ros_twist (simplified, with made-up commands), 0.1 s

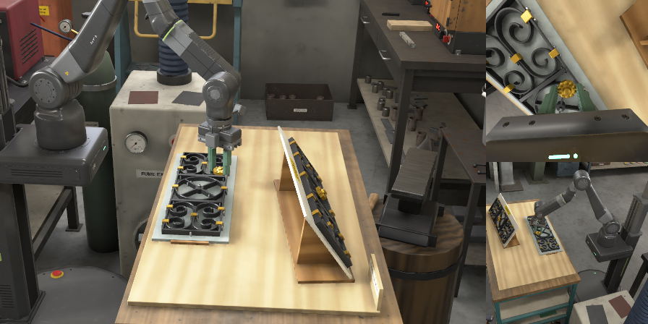R 554 -197 73, 1 0 -100, 87 -50 0, 34. Base. Camera 664 -1749 858, -3 90 -44, 100 4 3

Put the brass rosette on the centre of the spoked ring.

twist: {linear: {x: -0.128, y: -0.118, z: -0.008}, angular: {x: 0.00, y: 0.03, z: -0.26}}
gripper: {position: 0.021}
cmd_vel: {linear: {x: 0.000, y: 0.000}, angular: {z: 0.00}}
